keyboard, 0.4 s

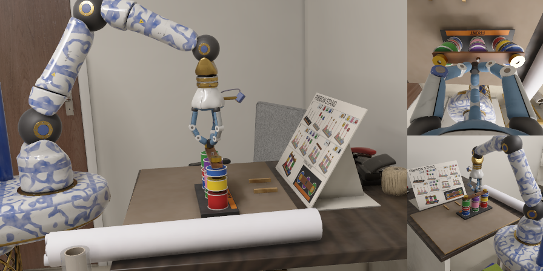R 4 263 1234, -1 100 1, -43 1 -90, 14, tips 0 -16 144, 12 7 144, -13 7 144. Base. Camera 449, -1 20 98, 100 5 0

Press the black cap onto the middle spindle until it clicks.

> d3 f4 s5 x14
